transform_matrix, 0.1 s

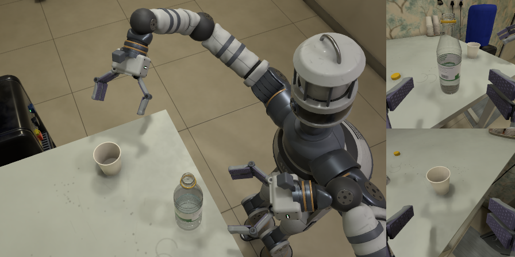R 516 -231 1164, 57 53 -63, 65 -76 -6, 120. L 379 130 1184, 83 -47 -31, -49 -87 -1, 120. Camera 592 398 1923, -24 -52 -82, -91 42 1
right matrix: 0.507 0.647 0.569 0.516 0.373 -0.760 0.532 -0.231 0.777 -0.057 -0.627 1.164; gripper: 0.120
left matrix: 0.263 -0.493 0.829 0.379 -0.156 -0.870 -0.468 0.130 0.952 -0.006 -0.305 1.184; gripper: 0.120

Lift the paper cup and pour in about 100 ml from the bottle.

right matrix: 0.505 0.651 0.567 0.519 0.375 -0.757 0.535 -0.223 0.777 -0.057 -0.627 1.164
left matrix: 0.264 -0.493 0.829 0.389 -0.154 -0.870 -0.468 0.125 0.952 -0.004 -0.306 1.181
